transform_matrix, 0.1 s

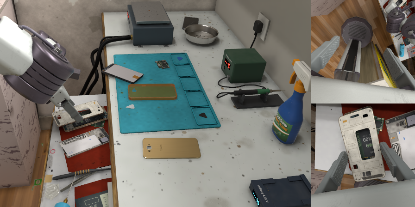R 452 -210 41, 39 -20 -90, -42 -91 2, 75. L 307 -32 448, 0 0 -100, 0 -100 0, 104. Camera -53 -856 676, 66 45 -60, 59 -81 5
right matrix: 0.820 -0.416 0.393 0.452 -0.368 -0.909 -0.196 -0.210 0.439 0.016 -0.899 0.041; gripper: 0.075
left matrix: 1.000 0.001 -0.003 0.307 0.001 -1.000 0.002 -0.032 -0.003 -0.002 -1.000 0.448; gripper: 0.104

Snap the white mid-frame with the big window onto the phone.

right matrix: 0.820 -0.415 0.395 0.464 -0.368 -0.910 -0.192 -0.218 0.439 0.012 -0.899 0.031; gripper: 0.070
left matrix: 1.000 0.001 -0.002 0.307 0.001 -1.000 0.001 -0.032 -0.002 -0.001 -1.000 0.447
